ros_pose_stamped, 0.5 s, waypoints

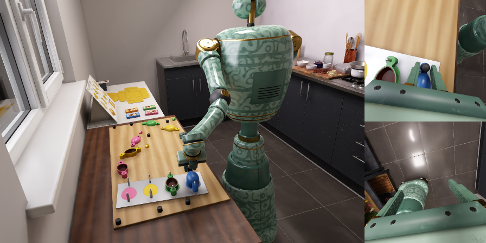R 434 -279 104, 0 0 -100, 0 -100 0, 110. L -328 463 68, 49 -5 -87, -9 -100 0, 26. Base. Camera -1219 704 695, 89 -22 -40, -27 -96 -6
right_pose: {position: {x: 0.4337, y: -0.2785, z: 0.1043}, orientation: {x: 1.000, y: 0.000, z: 0.000, w: 0.000}}
right_gripper: {position: 0.1100}
left_pose: {position: {x: -0.3277, y: 0.4629, z: 0.0679}, orientation: {x: 0.966, y: -0.044, z: 0.256, w: 0.013}}
left_gripper: {position: 0.0259}
base: {forward: 0.0000, left: 0.0000, turn_left: 0.000}

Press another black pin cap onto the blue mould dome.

right_pose: {position: {x: 0.4343, y: -0.2792, z: 0.1038}, orientation: {x: 1.000, y: 0.000, z: 0.000, w: 0.000}}
left_pose: {position: {x: -0.2695, y: 0.4773, z: 0.0959}, orientation: {x: 0.948, y: -0.189, z: 0.251, w: 0.057}}
base: {forward: 0.0002, left: -0.0001, turn_left: 0.000}
